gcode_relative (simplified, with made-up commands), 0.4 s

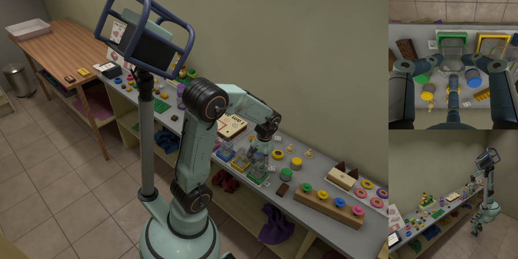R 317 -35 111, -1 0 -100, 44 90 0, 34, tips 0 -26 146, 21 11 145, -22 14 145. Base. Camera -363 -451 1001, 46 58 -67, 76 -65 -5

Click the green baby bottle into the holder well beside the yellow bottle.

G91 G1 X0.5 Y-0.5 Z8.4 A0.0 B0.0 C0.0 S19.8
M100 (thumb) 0.0 -3.5 1.5
M100 (index) 4.8 2.8 3.1
M100 (middle) -4.4 2.4 2.8
